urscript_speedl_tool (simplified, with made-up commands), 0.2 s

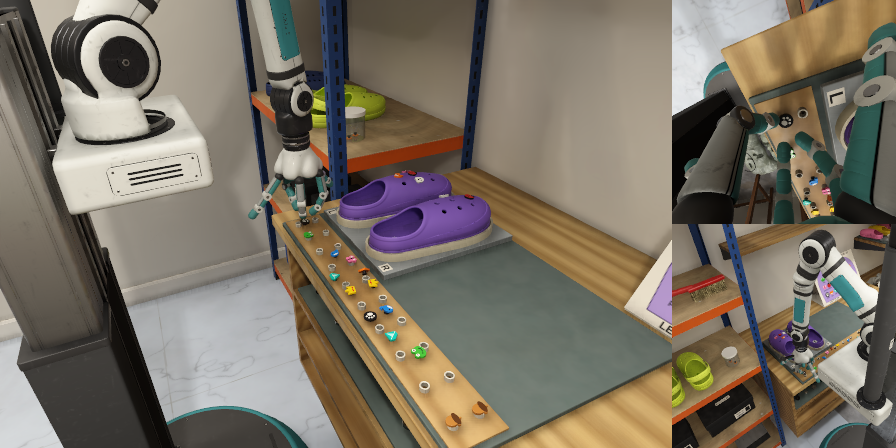R -99 483 934, 0 100 0, 65 -1 -76, 29, tips 0 -23 147, 113 -37 129, 13 18 147, -13 18 146, -111 -36 131. Base. Camera 541, -2 49 87, 100 5 0

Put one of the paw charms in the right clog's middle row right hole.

speedl(in_tool([-0.001, -0.002, 0.022, 0.00, 0.00, 0.00]), a=5)
rq_move(209)
set_thumb([0.000, 0.000, 0.000])
set_index([0.000, 0.000, 0.000])
set_middle([0.000, 0.000, 0.000])
set_ring([0.000, 0.000, 0.000])
set_little([0.000, 0.000, 0.000])
set_base([0.000, 0.000, 0.00])
